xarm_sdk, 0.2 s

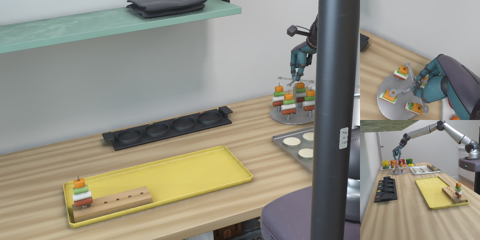R 714 -271 968, 2 17 -99, 99 -13 0, 5, tips 15 32 124, 16 61 126, 7 44 65, -10 41 58, -21 40 53. Base. Camera -553 526 1498, 87 -26 -41, -32 -94 -9
arm.set_servo_cartesian([714.2, -270.6, 967.9, 179.9, -9.8, 82.6])
arm.set_gripper_position(47)
arm.move_thumb(15.2, 32.1, 124.2)
arm.move_index(15.8, 60.8, 125.7)
arm.move_middle(6.7, 44.1, 65.3)
arm.move_ring(-9.9, 41.4, 58.4)
arm.move_little(-21.5, 40.4, 53.0)
base.move(0.0, 0.0, 0.0)

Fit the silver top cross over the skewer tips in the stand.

arm.set_servo_cartesian([715.0, -270.0, 967.0, 179.5, -9.9, 82.9])
arm.set_gripper_position(0)
arm.move_thumb(15.3, 39.4, 122.5)
arm.move_index(16.7, 53.8, 123.7)
arm.move_middle(6.6, 44.1, 65.1)
arm.move_ring(-10.0, 41.6, 58.2)
arm.move_little(-21.1, 40.4, 52.9)
base.move(-0.1, 0.0, 0.0)
